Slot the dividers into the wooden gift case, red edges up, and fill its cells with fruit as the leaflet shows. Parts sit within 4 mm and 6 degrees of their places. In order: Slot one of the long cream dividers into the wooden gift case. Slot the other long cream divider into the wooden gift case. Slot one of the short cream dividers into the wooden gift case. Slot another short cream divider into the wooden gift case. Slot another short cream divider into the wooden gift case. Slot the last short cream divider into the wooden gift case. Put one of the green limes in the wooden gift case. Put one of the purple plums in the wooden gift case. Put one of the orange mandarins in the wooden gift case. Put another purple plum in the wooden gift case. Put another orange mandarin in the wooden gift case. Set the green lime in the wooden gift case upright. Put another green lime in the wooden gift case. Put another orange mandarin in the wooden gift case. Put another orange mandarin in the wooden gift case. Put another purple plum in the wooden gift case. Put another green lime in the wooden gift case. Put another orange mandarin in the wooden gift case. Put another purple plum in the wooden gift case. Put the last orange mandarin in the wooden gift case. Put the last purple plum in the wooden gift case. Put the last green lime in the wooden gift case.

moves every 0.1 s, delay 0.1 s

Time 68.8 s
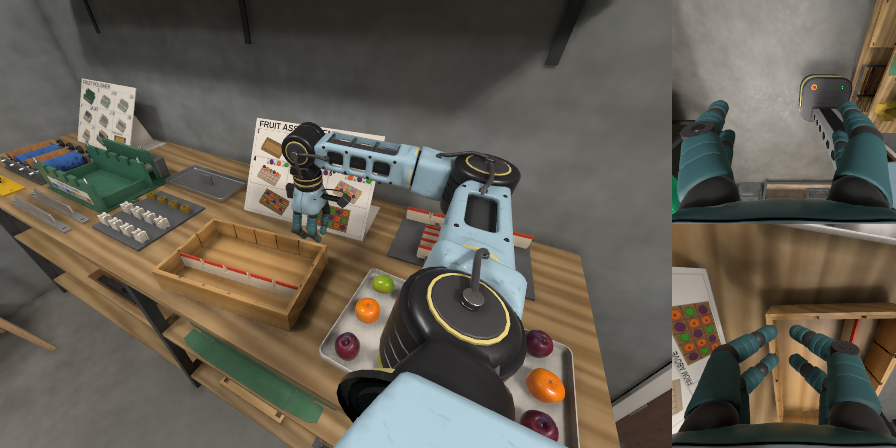C538 R492603384503600507464507407011t519486631i519513631m481513631r481486631e558553345 L397560176500600500546500589112t519566631i519434631m481434631r481566631e451519123 E438538

R573498520503501498500e540511471
R573498519e536508471
R573499519503501498500e531508472
R573498519503501498500e528508472
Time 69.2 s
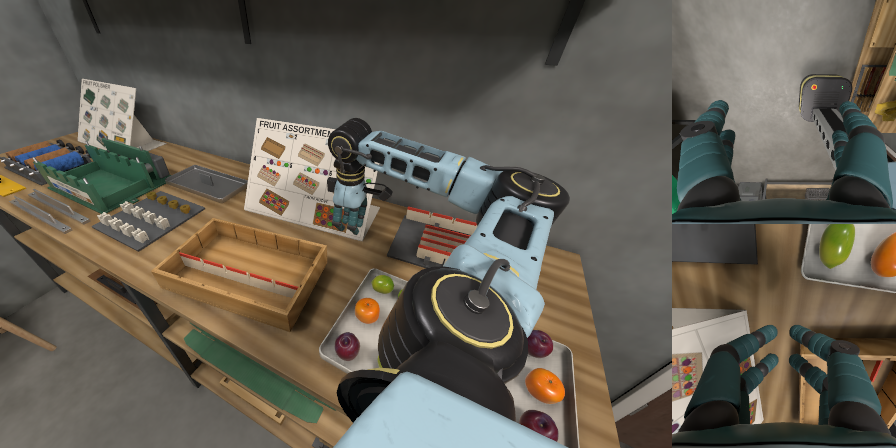C538 R514602391504599509463510408011t519486631i519513631m481513631r481486631e570556336 L397560176500600500546500589112t519566631i519434631m481434631r481566631e451519123 E438538

R573498519503502498500
R573498519
R573498519503502498500
R573498520
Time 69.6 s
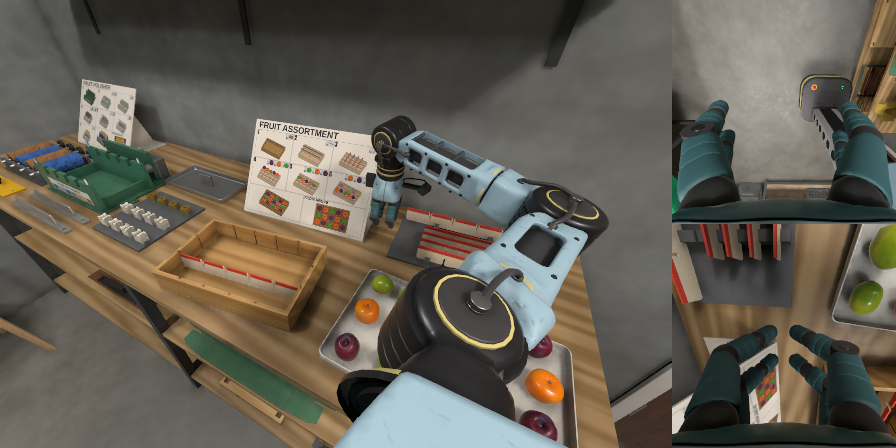C538 R536602398505599512462513408011t519486631i519513631m481513631r481486631e577558329 L397561176500600500546500589112t519566631i519434631m481434631r481566631e451519123 E438538

R573498520503501498500e511503485
R573498520503501498500
R573498520503502498500
R573498519503502498500
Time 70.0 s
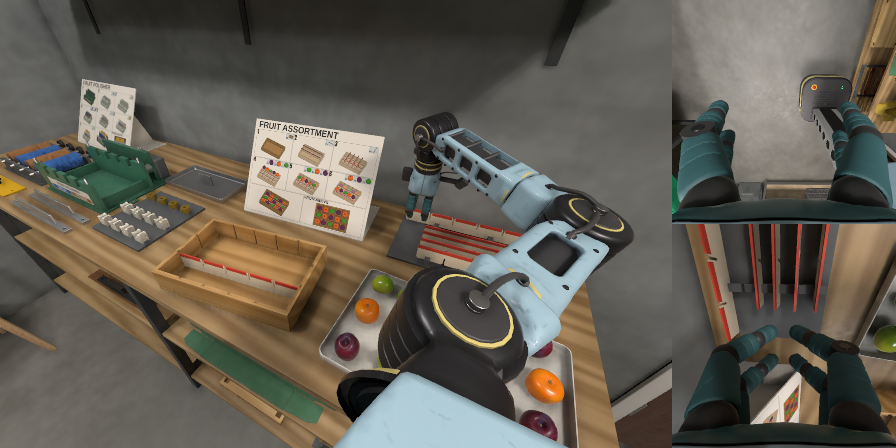C538 R561601405506599514461515409012t519486631i519513631m481513631r481486631e580558325 L397560176500600500546500589112t519566631i519434631m481434631r481566631e450519123 E438538

R573497520504502498500
R572499520
R567505519503501498500e493500508
R560512516503501498500
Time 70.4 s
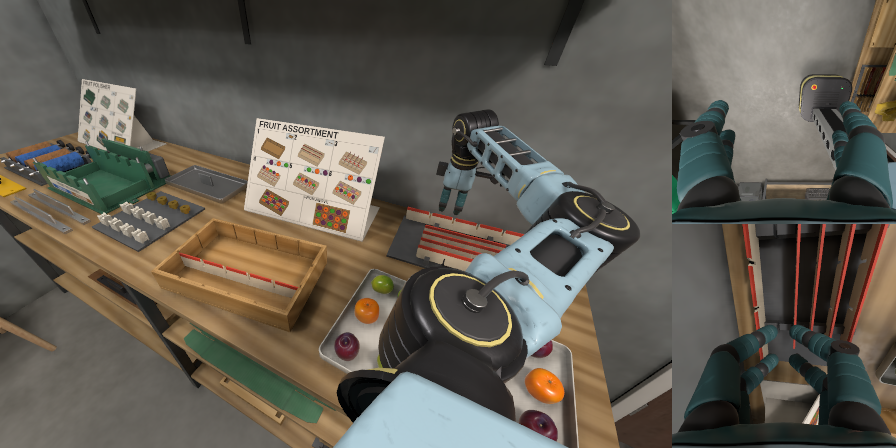C538 R581601411507598516460518410012t519486631i519513631m481513631r481486631e579556326 L397560176500600500546500589112t519566631i519434631m481434631r481566631e450519123 E438538

R547518513
R533520509
R520515505
hold
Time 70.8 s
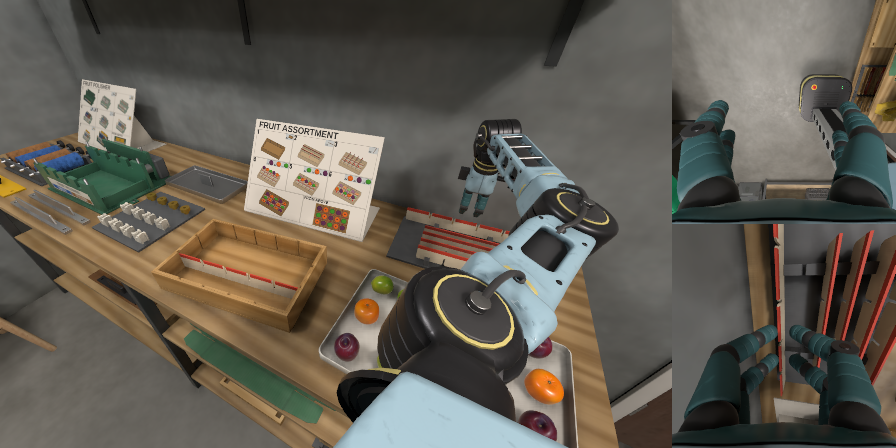C538 R593608414507598518459519411012t519486631i519513631m481513631r481486631e576558329 L397561176500600500546500589112t519566631i519434631m481434631r481566631e450519123 E438538

hold
hold
hold
hold
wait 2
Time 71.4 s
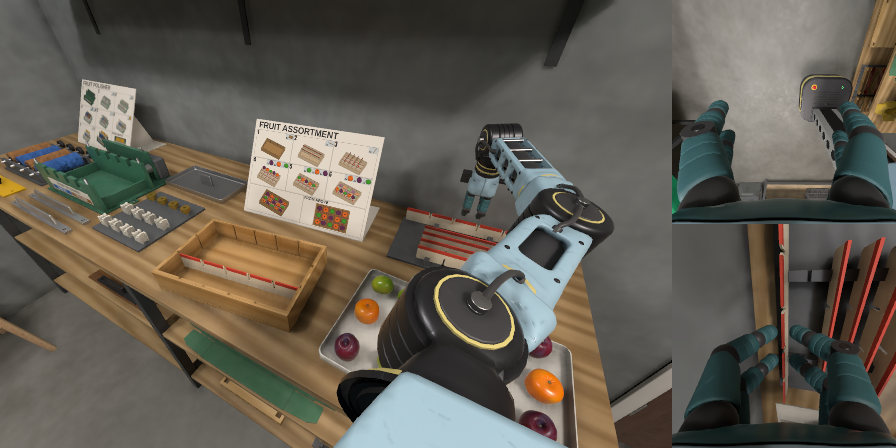C538 R594608414508598518459520411012t519486631i519513631m481513631r481486631e576558329 L397561176500600500546500589112t519566631i519434631m481434631r481566631e450519123 E438538

hold
hold
hold
R498500500
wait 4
R501510504
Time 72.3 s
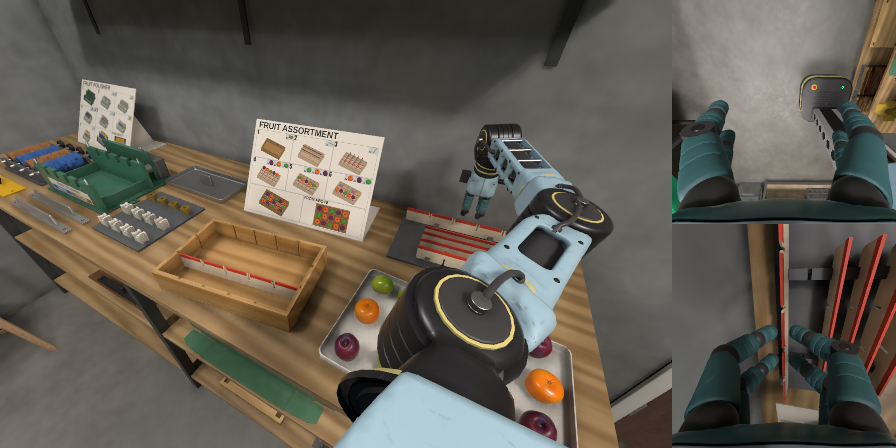C538 R594609415508598518459520411012t519486631i519513631m481513631r481486631e576558329 L397561176500600500546500589112t519566631i519434631m481434631r481566631e450519123 E438538

R503520507500499500500
R503526508
R503526507
R501524504
